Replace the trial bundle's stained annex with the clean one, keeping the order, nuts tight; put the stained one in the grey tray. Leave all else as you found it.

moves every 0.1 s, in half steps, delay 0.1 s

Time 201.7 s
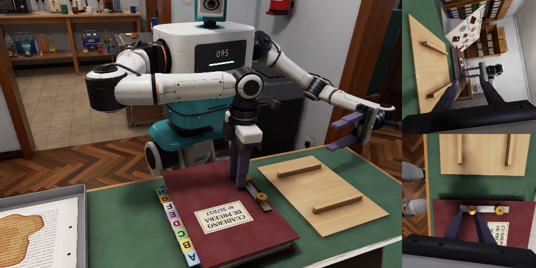C529 R528623403500600500524500403038e455558397 L596605432415505447495400498064e621603536

R512500501500424500500
R500500500500408500500
R499500498500406500500
R500500500500406500500
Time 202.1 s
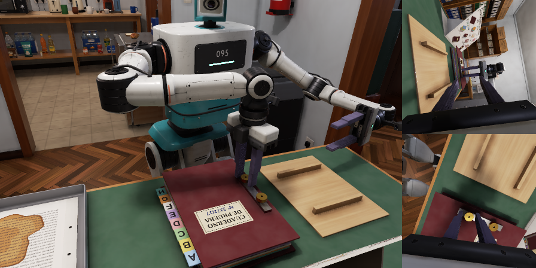C529 R531623404500600500566500425038e456559397 L596605432415505447495400498064e621603536

R500500500500408500500
R500500500500408500500
R500500500500406500500e500496500
R500500500500406500500
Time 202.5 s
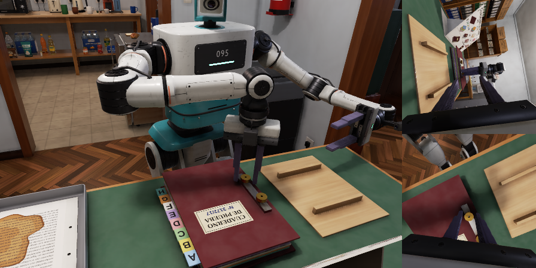C529 R531623404500600500600500495038e456559397 L596605432415505447495400498064e621603536

R500500500500406500500
R498502501500406500500
R500500500500406500500
R500500500500408500500
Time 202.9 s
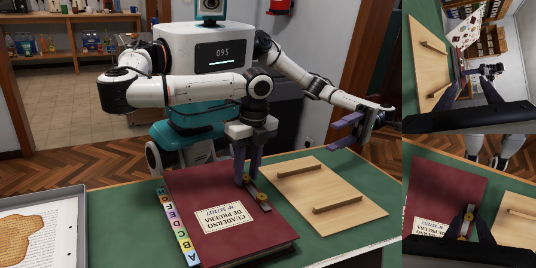C529 R531623404500600500578500563038e456560397 L596605432415505447495400498064e621603536

R500500500500414500500
R500500500500446500500
hold
R500500500500498500500
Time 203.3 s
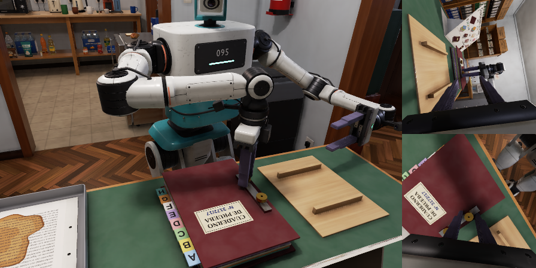C529 R531623404500600500539500592038e456560397 L596605433415505447495400498064e621603536

R500500500500500500478
hold
hold
hold
hold
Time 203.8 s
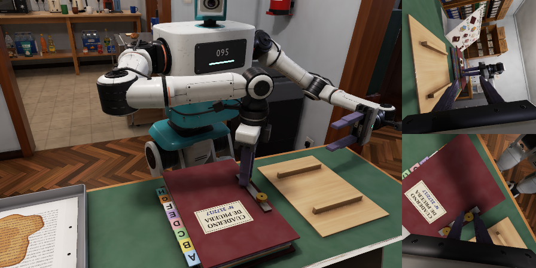C529 R531623404500600500538500593026e456560397 L596605433415505447495400498064e621603536

hold
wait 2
R500500500500542500500
R500500500500586500500e496492500
R500500500500602500500
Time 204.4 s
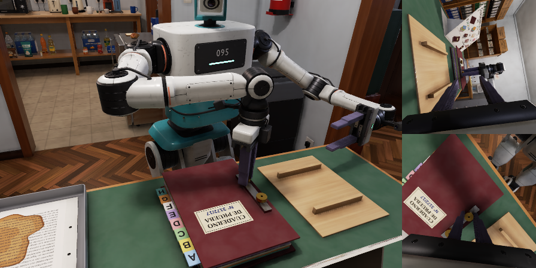C529 R531623404500600500565500576026e456559397 L596605432415505447495400498064e621602536

R500500500500602500500
R500500500500602500500
R500500500500600500500
R500500500500600500500
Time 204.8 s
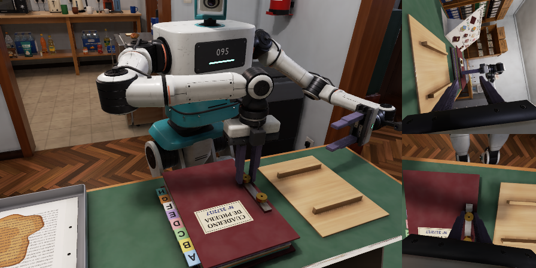C529 R531623404500600500598500518026e456559397 L596605433415505447495400498064e621602536

R500500500500602500500
R500500500500602500500
R500500500500602500500e498492501 Le502500499
R500500500500602500500
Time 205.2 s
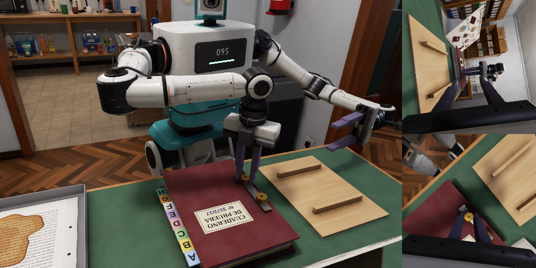C529 R531623404500600500583500444026e456559397 L596605433415505447495400498064e621602536

R498500501500602500500
R498500501500602500500
R498500501500602500500
R498500501500602500500
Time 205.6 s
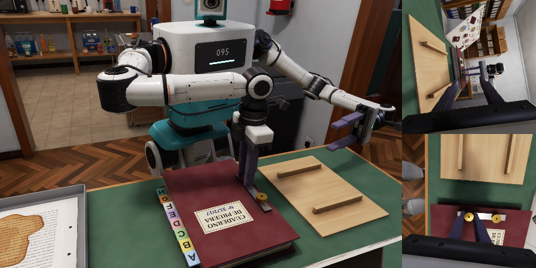C529 R531623404500600500519500402026e456558397 L596605432415505447495400498064e621602536

R498500501500600500500
R498500501500600500500e498490501
R498500501500602500500
R498500501500602500500
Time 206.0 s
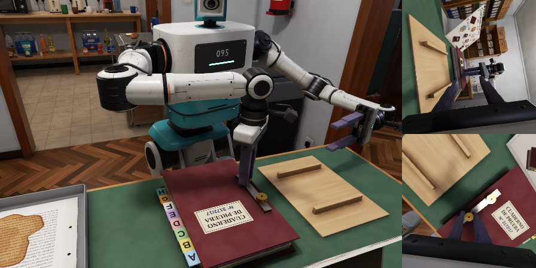C529 R531623403500600500445500416026e456558397 L596605433415505447495400498064e621603536

R498500501500602500500
R498500501500602500500
R498500501502604499500
R498500501502604499500
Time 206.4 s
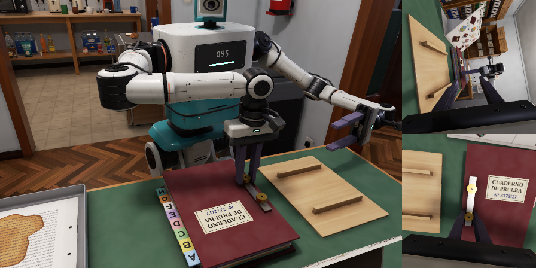C529 R531623403500600500401500488026e456557397 L597605433415505447495400498064e621603536

R500500500500602500500
R500500500500602500500
R500500500500604500500
R498500501500604500500
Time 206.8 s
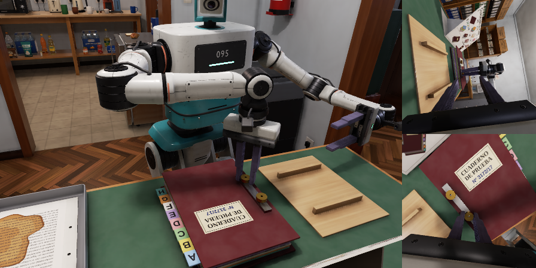C529 R531623404501600500415501553025e456557397 L596605433415505447495400498064e621603536

R498500501501596502500
R498500501501560502500
R498498501500522500500
hold
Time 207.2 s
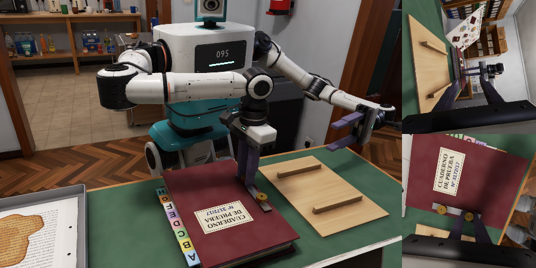C529 R531623403500600500455500589025e456557397 L596605432415505447495400498064e621603536

hold
R500498500500502500527
hold
hold
R500500500
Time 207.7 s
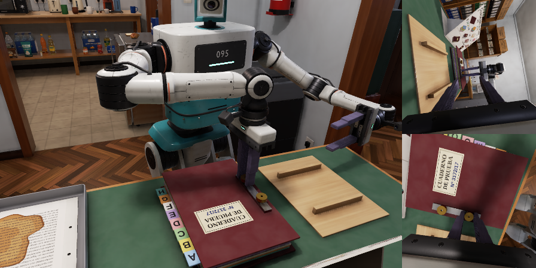C529 R531623404500600500456500590038e456557397 L596605432415505447495400498064e621603536

R500498500
R500488500
R498472501
R492450501e496472502
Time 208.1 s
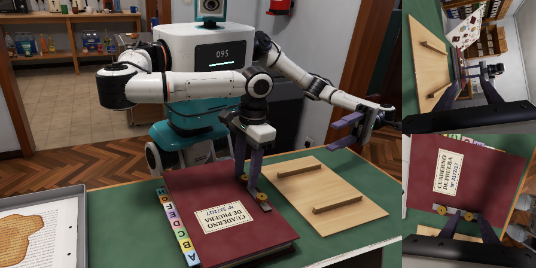C529 R531622404500600500456500590052e456556397 L596605432415505447495400498064e621603536

R484432503e488462503
R465428509
R445432514
R438438513
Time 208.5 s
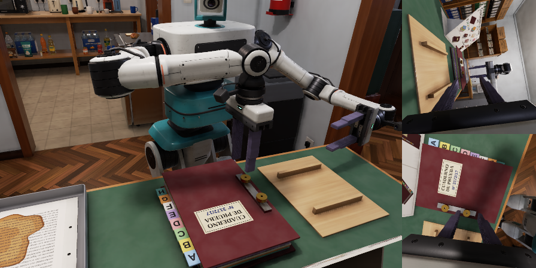C529 R525606405501600499456501590052e449548398 L597605433415505447495400498064e621603536

R442448513e452470511
R458462510e464466512
R475476507e480476509
R488490503e491490504
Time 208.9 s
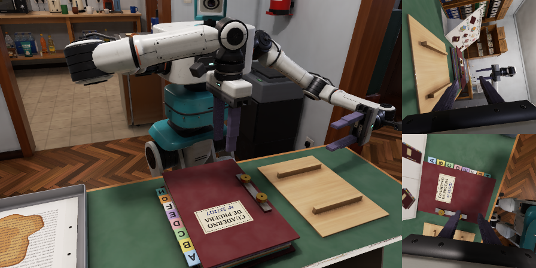C529 R514596407501600499456501590052e440542400 L596605433415505447495400498064e621602536

R496498500
hold
hold
hold
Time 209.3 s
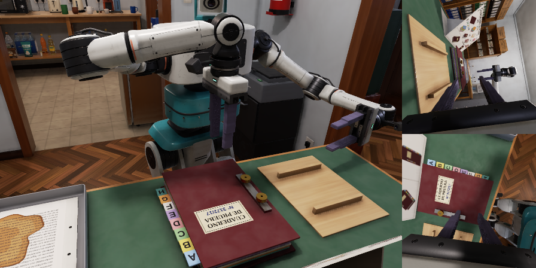C529 R513595408500600500456500590052e439542400 L596605433415505447495400498064e621602536

hold
hold
hold
hold
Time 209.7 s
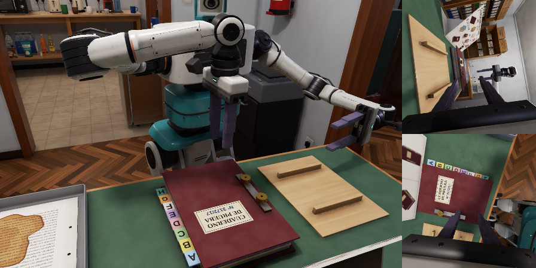C529 R513595408500600500456500590052e440542400 L596605433415505447495400498064e621602536

hold
hold
hold
hold
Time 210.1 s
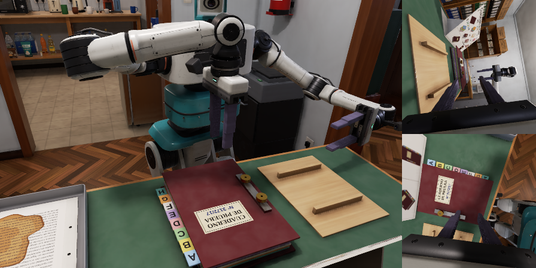C529 R513595408500600500456500590052e440542400 L596605433415505447495400498064e621602536

done
